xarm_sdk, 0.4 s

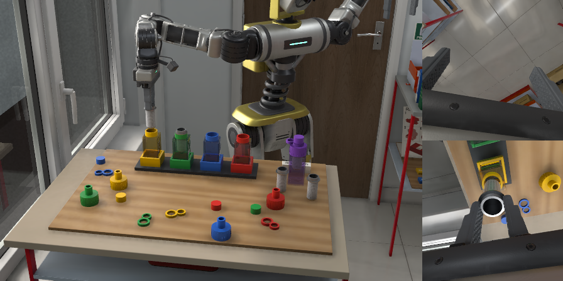R 113 -563 227, 0 0 -100, 80 -60 -1, 29. L 277 293 455, 0 0 -100, 0 100 0, 110. Base. Camera 1627 -1169 847, -80 43 -42, 48 88 0
right.set_servo_cartesian([112.6, -562.5, 226.8, -179.7, 0.1, 53.1])
right.set_gripper_position(226)
left.set_servo_cartesian([277.0, 293.4, 454.6, 180.0, 0.0, 180.0])
left.set_gripper_position(850)
base.move(0.0, 0.0, 0.0)

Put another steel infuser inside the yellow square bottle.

right.set_servo_cartesian([112.0, -562.6, 222.3, -179.7, 0.1, 52.7])
right.set_gripper_position(198)
left.set_servo_cartesian([277.0, 293.5, 454.7, 180.0, 0.0, 180.0])
